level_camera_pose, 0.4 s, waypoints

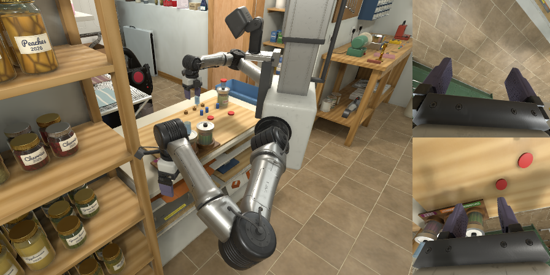R -72 541 1225, 0 100 -1, 77 1 64, 54. L -96 533 557, 0 100 0, 32 0 95, 94. Base. Camera 756, 0 56 83, 100 0 0
R482635556500600499577501564054 L476633389500600500532500595094 B500500500

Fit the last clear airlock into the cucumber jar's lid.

R484644595500600500577500564054
